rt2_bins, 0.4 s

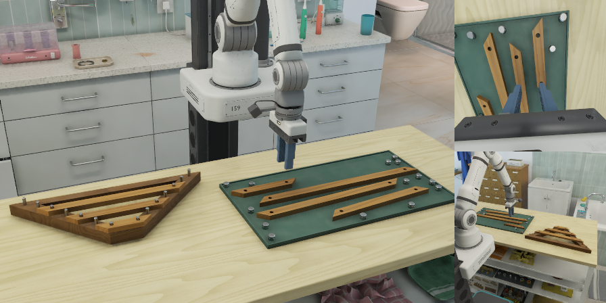R 528 -53 102, 0 -1 -100, -100 0 0, 31. Base. Camera 1626 -635 746, -83 32 -45, 36 93 1

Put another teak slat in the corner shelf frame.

0 141 200 116 128 128 129 183 128 128 128
